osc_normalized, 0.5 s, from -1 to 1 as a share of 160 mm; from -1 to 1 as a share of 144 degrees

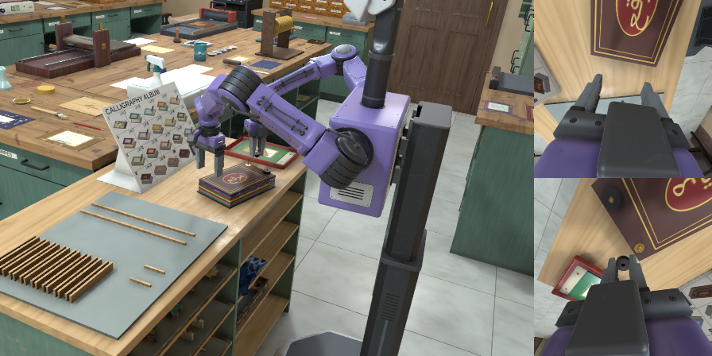R 461 -271 892, 0 0 -100, 68 74 0, 23. L 520 0 923, -2 -5 -100, -94 34 0, 71. Base. Camera -96 1331 1614, 27 -86 -44, -94 -34 8

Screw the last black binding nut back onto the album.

[0.040, 0.076, -0.003, -0.003, 0.000, 0.420, 1.00, 0.000, 0.000, 0.000, 0.000, 0.000, 0.000, -0.51, 0.000, 0.000, 0.000]
